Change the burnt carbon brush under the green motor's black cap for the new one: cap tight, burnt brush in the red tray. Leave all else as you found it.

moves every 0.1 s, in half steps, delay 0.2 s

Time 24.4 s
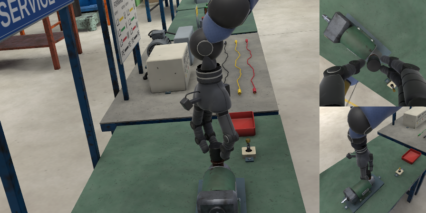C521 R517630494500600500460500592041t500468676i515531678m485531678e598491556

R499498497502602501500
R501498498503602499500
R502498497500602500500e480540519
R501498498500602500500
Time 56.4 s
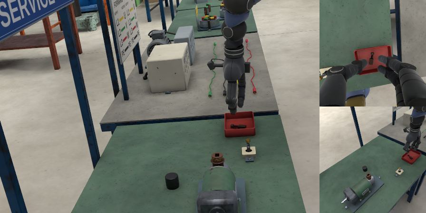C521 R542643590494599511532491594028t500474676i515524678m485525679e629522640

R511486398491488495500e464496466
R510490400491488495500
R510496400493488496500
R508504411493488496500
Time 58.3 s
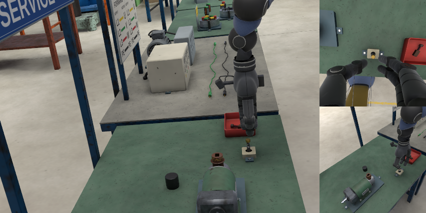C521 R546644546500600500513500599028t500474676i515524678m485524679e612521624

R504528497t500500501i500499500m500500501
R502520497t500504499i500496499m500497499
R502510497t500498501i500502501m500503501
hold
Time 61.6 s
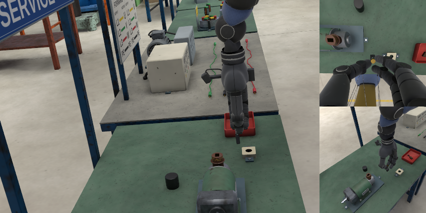C521 R535628520501600500517499598003t500486676i515514678m485508676e600512601

R469462421499504502500e479480422
R472470434
R480478454499502502500
R488486468
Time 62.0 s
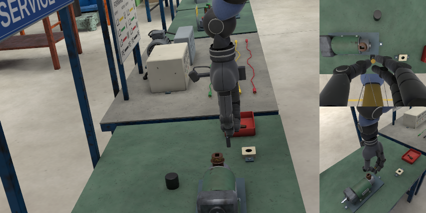C521 R527620501501600500520500598003t500486676i515514678m485508676e595504581

R496492482
hold
hold
hold
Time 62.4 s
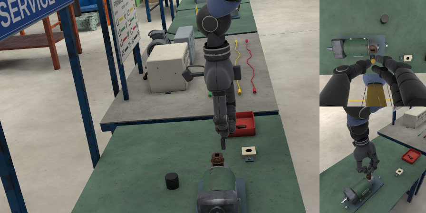C521 R523617494500600500521500598003t500486676i515514678m485508676e593504574

hold
hold
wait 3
R492500498504500500500
R485504498507500499500
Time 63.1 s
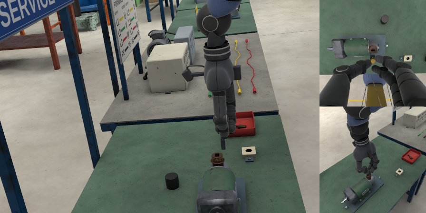C521 R523617494500600500521500598003t500486676i515514678m485508676e593504575

R483510497507500499500
R485512498506502501500
R491510500
R498508499
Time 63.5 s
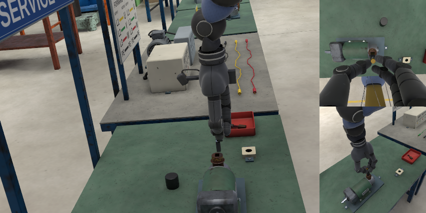C521 R520619494500600504521496598003t500486676i515514678m485508676e592504570

R503508499
R504510497
R502510497
R502508497
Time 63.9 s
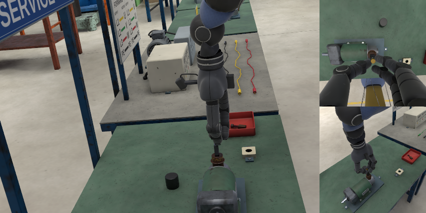C521 R519622494500600505522495597003t500486676i515514678m485508676e591505568

hold
hold
hold
R501506498
R501516498
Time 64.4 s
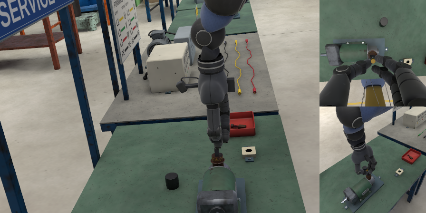C521 R519623494500600505522495597003t500486676i515514678m485508676e590506568

R501520498
R502516497
R504514497
R504514497
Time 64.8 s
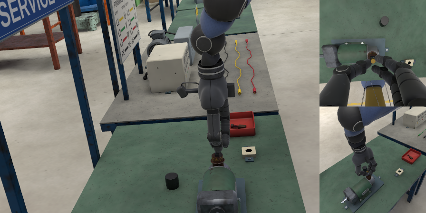C521 R519627494500600505522495597003t500486676i515514678m485508676e589508569

hold
hold
R501498498
hold
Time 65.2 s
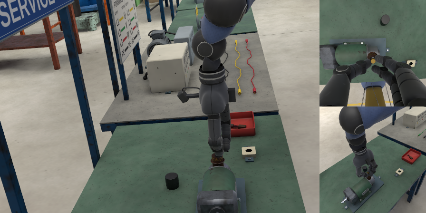C521 R519630494500600505522495597003t500486676i515514678m485508676e588510569

Rt500503499i500496499
R502498497500498500500t500501500i500499500
Rt500499500i500501500m500501500
R502496497500498500500t500498500i500502500m500503500
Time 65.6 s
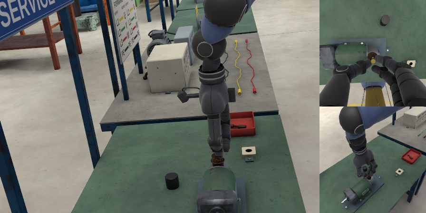C521 R519630494500600505522495597003t500486676i515515678m485508676e588510569

R501494498t500496500i500503500m500504500
R501480498t500495500i500504500m500505500
R503464499500502500500t500488500i500511499m500515501
R501460498t500481500i500518499m500523501
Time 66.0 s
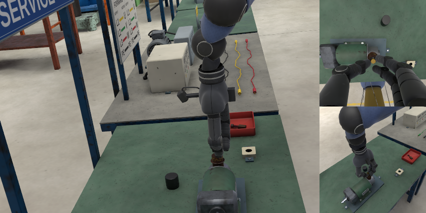C521 R519629494500600505521495598009t500483676i515517679m485510676e588510569

R497464501500498500500t500482500i500518500m500523502
R483482511501486498500i500512500m500516501
R466500520501476498500
R450518527498466499500e492508486
